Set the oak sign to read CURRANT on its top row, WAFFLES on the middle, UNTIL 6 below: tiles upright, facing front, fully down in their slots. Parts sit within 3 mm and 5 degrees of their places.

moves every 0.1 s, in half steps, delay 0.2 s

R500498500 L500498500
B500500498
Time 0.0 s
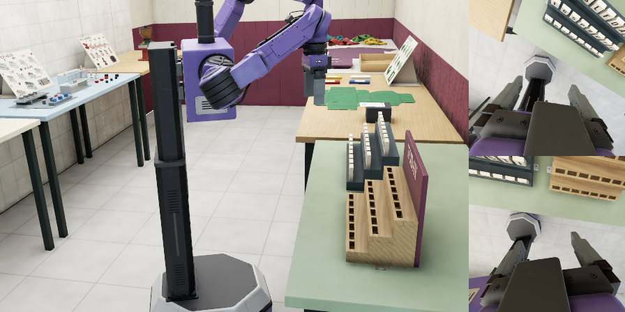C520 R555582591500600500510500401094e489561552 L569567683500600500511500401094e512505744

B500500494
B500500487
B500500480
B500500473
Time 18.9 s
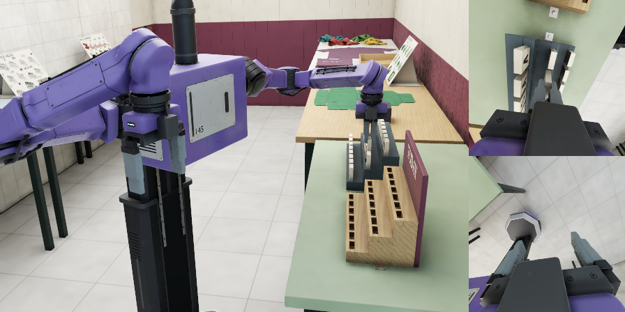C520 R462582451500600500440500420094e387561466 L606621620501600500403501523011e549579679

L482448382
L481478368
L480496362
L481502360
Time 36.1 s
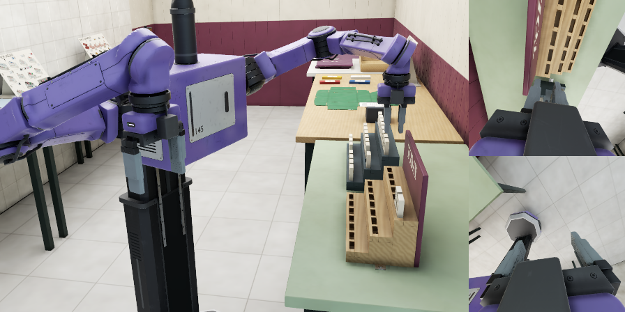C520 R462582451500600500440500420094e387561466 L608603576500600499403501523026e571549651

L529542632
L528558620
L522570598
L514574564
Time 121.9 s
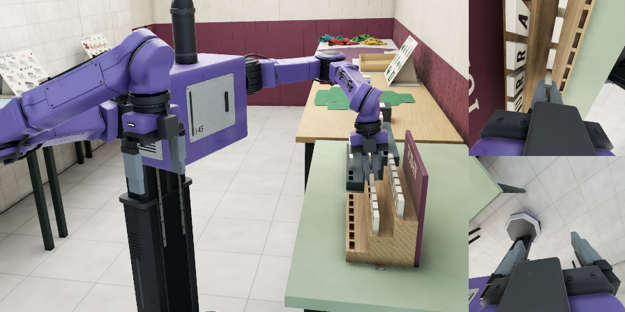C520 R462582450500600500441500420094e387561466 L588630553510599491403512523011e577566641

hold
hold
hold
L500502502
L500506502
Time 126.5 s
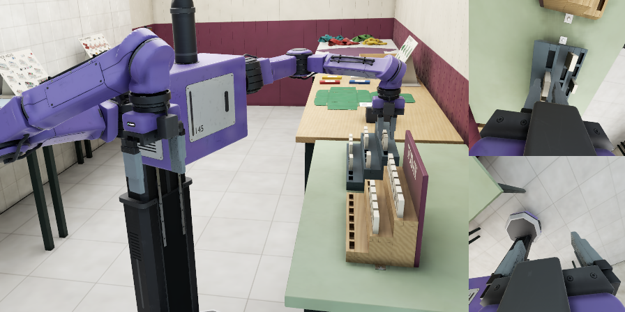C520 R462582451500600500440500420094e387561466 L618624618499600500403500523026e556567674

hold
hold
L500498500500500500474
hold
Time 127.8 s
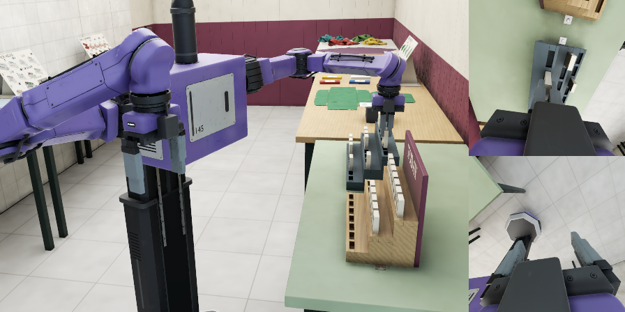C520 R462582451500600500440500420094e387561466 L616618615500600500403500523011e557566674

L447502398
L445512395
L447518396496500497500e537498458
L447520394495500495500e535502458
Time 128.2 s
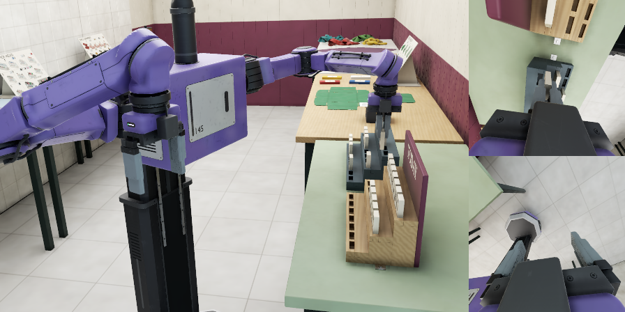C520 R462582451500600500440500420094e387561466 L608617598500600501403500523011e562564668

L447524394491500492500
L449526394489502492500
L449532396489502492500
L452538401490500490500
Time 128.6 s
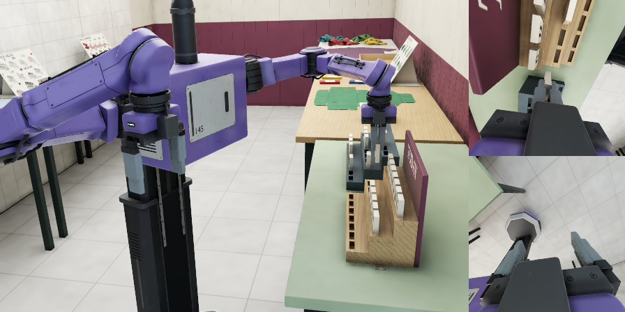C520 R462582451500600500441500420094e387561466 L600620582503600498403503523011e567565662

L461542419490500490500
L471542439489500492500
L485536464493500495500
L493528484
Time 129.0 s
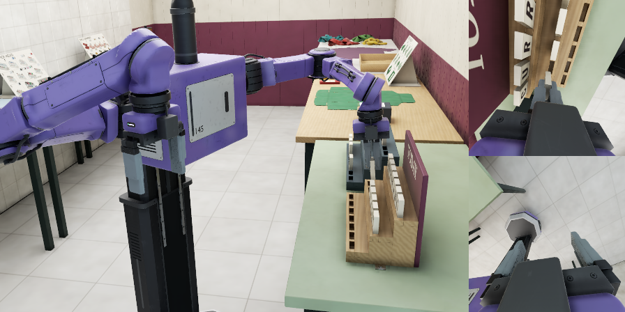C520 R462582450500600500441500420094e387561466 L592628565509599492403510523011e573565652

L499516496498500498500
hold
hold
hold
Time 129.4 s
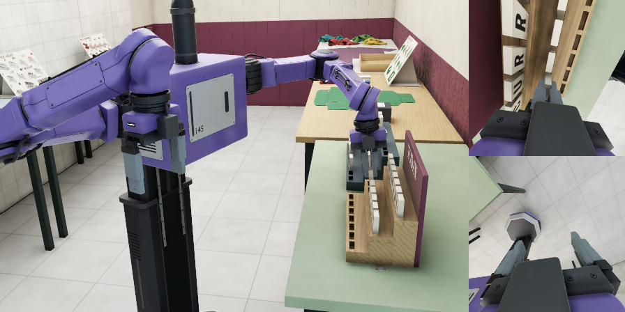C520 R462582451500600500441500420094e387561466 L591632563510599491403512523011e573566651

L500500500
L502504500
L500508502
L499510504
L497506506e497510507
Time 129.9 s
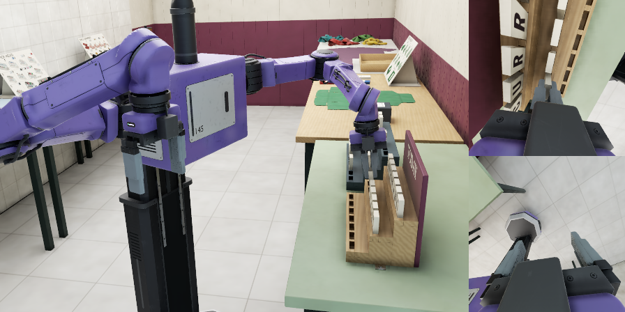C520 R462582451500600500440500420094e387561466 L591633563510599491403512523011e573566651

L497504507
L497506506503500505500
L502508502507500507500
L504508499510500510500
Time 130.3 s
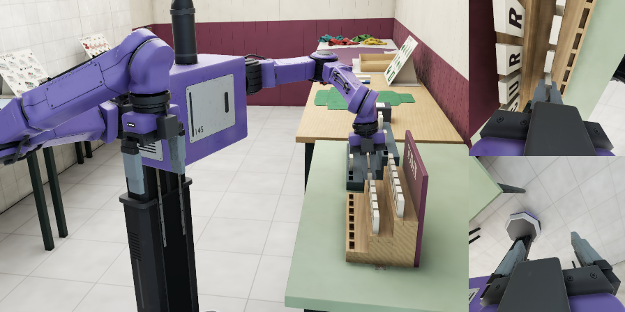C520 R462582450500600500441500420094e387561466 L591634564511599490403513523011e573567651

L504510499512500511500
L505510497512500511500
L505510497510500510500
L505508497507500507500
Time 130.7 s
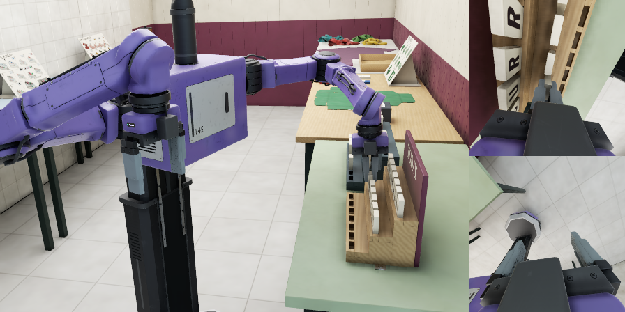C520 R462582450500600500440500420094e387561466 L591636563504600496403505523011e575567647

L504508499505500505500
hold
hold
hold
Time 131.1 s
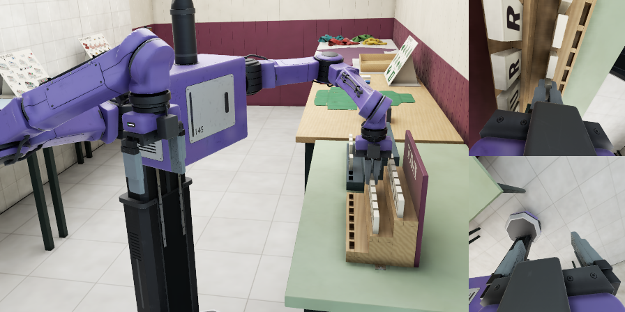C520 R462582451500600500441500420094e387561466 L592637563500600500403500523011e576567645

hold
L502500500500500500515
hold
hold
hold
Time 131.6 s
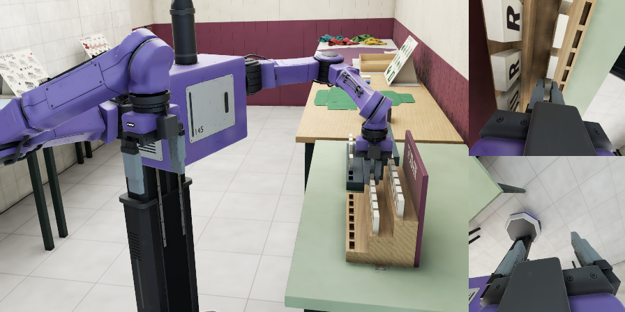C520 R462582451500600500441500420094e387561466 L592637563500600500403500523026e576567644

L498488500
L499468504
L500448518
L502440551
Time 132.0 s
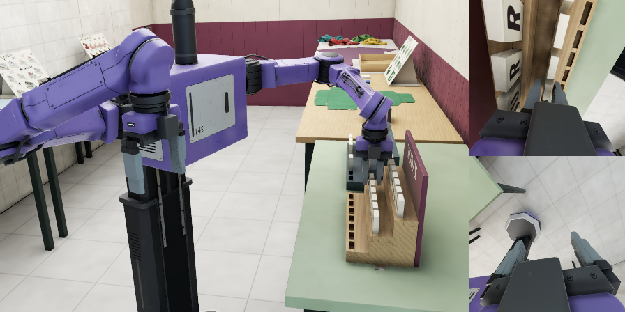C520 R462582451500600500440500420094e387561466 L592637563500600500403500523026e576567644

L503446586
L505464611
L506482624
L508496628
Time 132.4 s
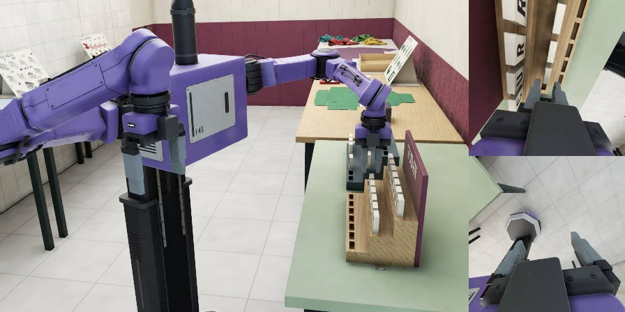C520 R462582450500600500441500420094e387561466 L592628572500600500403500523026e571565656

L507504630
L505510629
L505512629e415516581
L505516629e412512573
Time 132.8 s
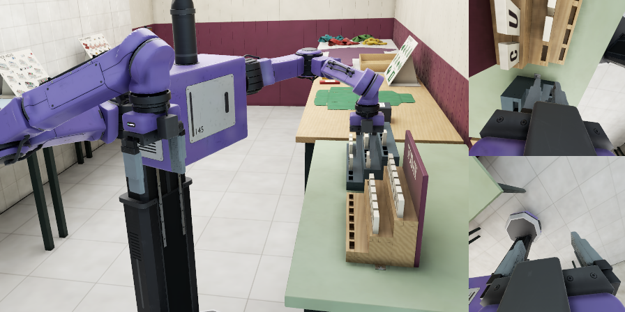C520 R462582451500600500441500420094e387561466 L593627593500600499403500523026e558567672

L507520630e410510562
L506528627e412508554
L507538622
L505552611
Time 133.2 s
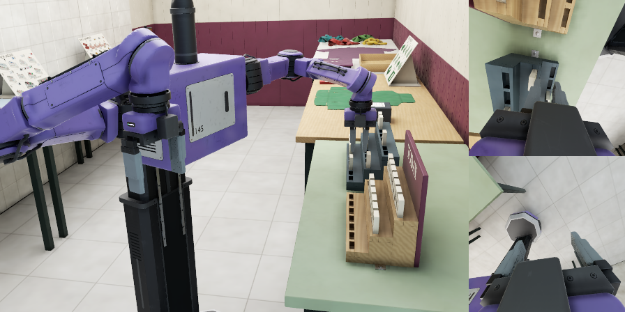C520 R462582451500600500440500420094e387561466 L594630615500600499403500523026e543569684

L504564593
L502570564
L501566535
L501552515
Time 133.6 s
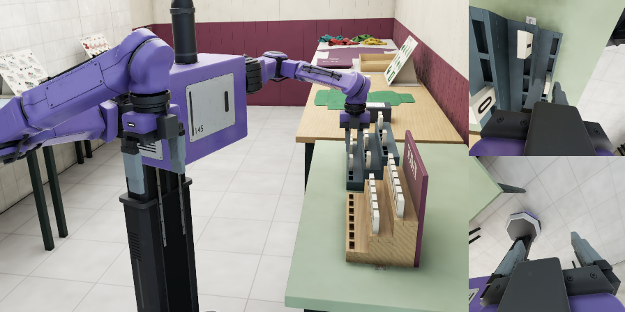C520 R462582451500600500440500420094e387561466 L595639633500600499403500523026e533571688

L499534504
L500516500
hold
L500500500
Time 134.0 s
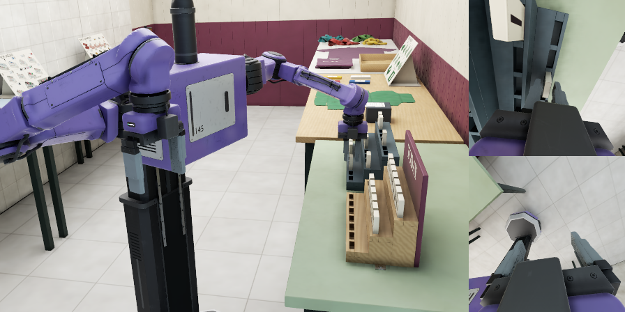C520 R462582451500600500440500420094e387561466 L595648635500600500403500523026e533571688

hold
hold
L500498500500500500474
hold
hold
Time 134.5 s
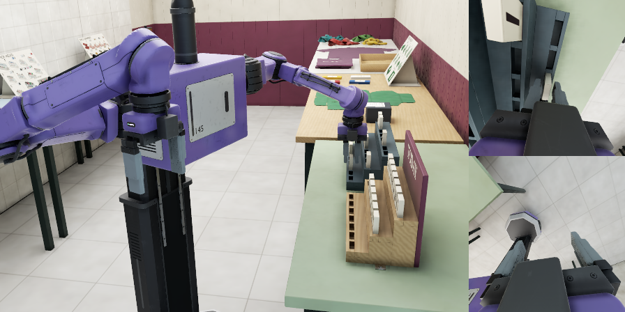C520 R462582451500600500440500420094e387561466 L595649635500600500403500523026e533571688

hold
L500496500
L500478500
L500456498
L500432482
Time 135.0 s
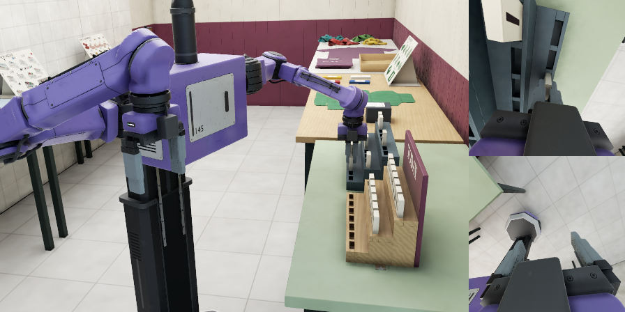C520 R462582451500600500441500420094e387561466 L595648635500600500403500523011e533571688

L498420459
L497424430
L497440410
L496458395
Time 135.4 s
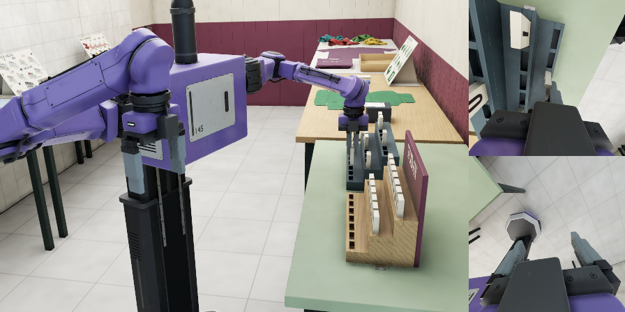C520 R462582451500600500440500420094e387561466 L595636630500600500403501523011e535570687

L496470387
L494478383498500498500
L497482381495500495500
L497486381491500492500
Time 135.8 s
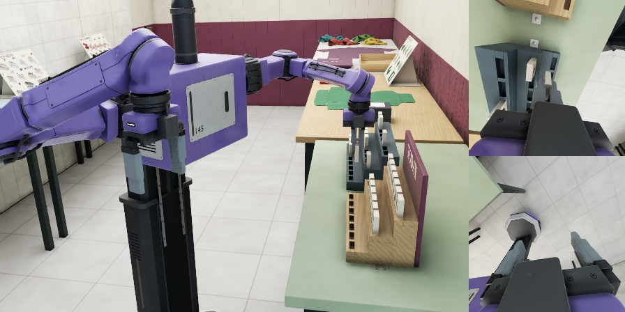C520 R462582451500600500441500420094e387561466 L595630612500600500403500523011e547569681

L497490381489500492500
L497494381489500492500
L497496381490500490500
L498500396490500490500
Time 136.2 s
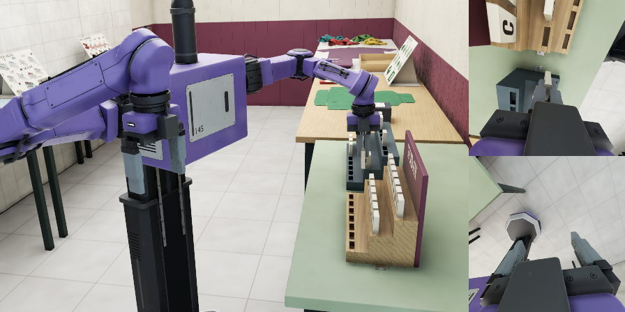C520 R462582451500600500441500420094e387561466 L594629592504600496403505523011e559567671

L498506414492500490500
L501512445493500495500
L501518472494500497500
L502514490
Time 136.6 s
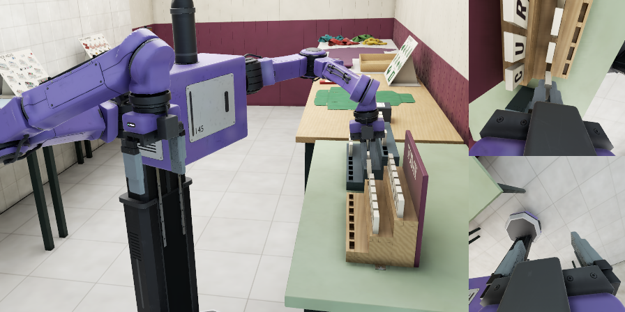C520 R462582450500600500440500420094e387561466 L594630577509599492403511523011e566566663

hold
L500502500
hold
hold
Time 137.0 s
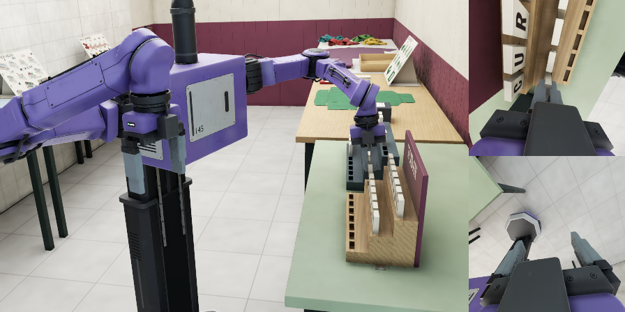C520 R462582451500600500441500420094e387561466 L594632575510599490403512522011e568566661

hold
L500500502
L500504502
L498508502
L497508506500500498500
L495504507
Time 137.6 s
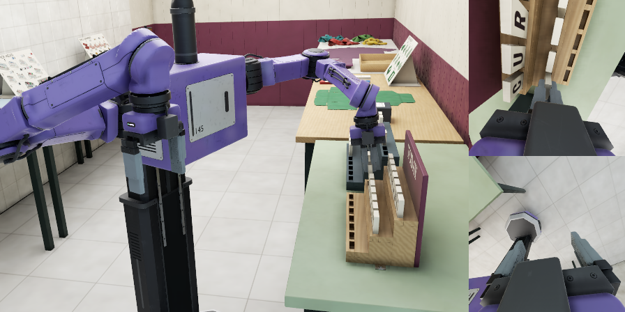C520 R462582451500600500440500420094e387561466 L594633575510599490403512522011e568566661

L497504507504500503500
L499506504507500507500
L502510500510500510500
L504512499512500511500
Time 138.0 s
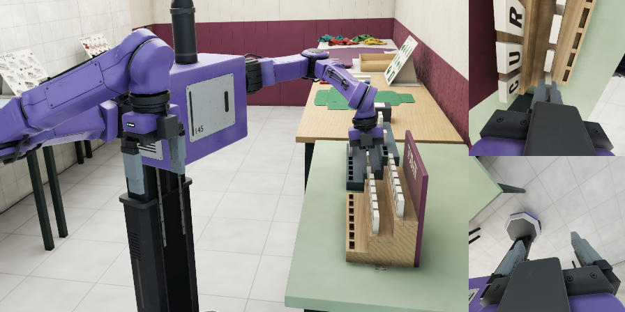C520 R461582450500600500440500420094e387561466 L593634576509599491403511523011e568566661

L507516497510500510500e520506473
L507518497510500512500e516510472
L504512499508500510500
L502508498507500505500
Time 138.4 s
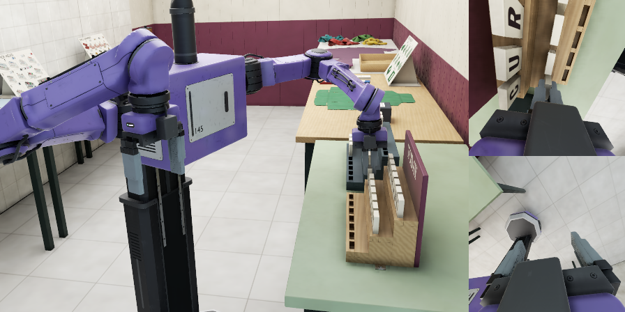C520 R461582450500600500440500420094e387561466 L594635575504600496403505523011e570566658

L502506500
hold
hold
hold
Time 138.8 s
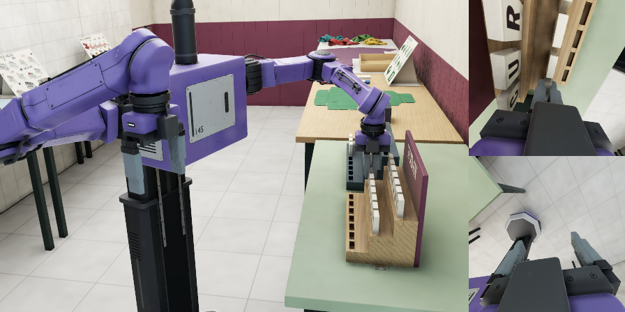C520 R462582451500600500441500420094e387561466 L594637575500600500403501523011e571567654

L502498502500500500515
hold
hold
L500498500
L500494500
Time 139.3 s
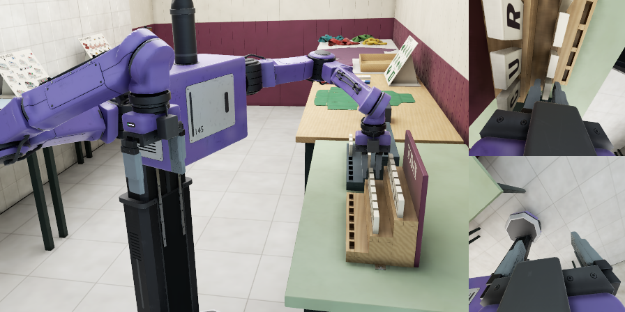C520 R462582451500600500441500420094e387561466 L595637575500600500403500523026e571567655

L500476502
L502456513
L510446545
L519448581
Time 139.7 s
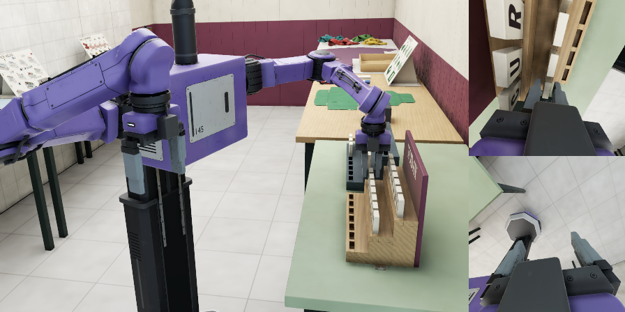C520 R462582451500600500441500420094e387561466 L595635575501600500403501523026e571567655

L527462611
L530474628
L531486634
L532492637
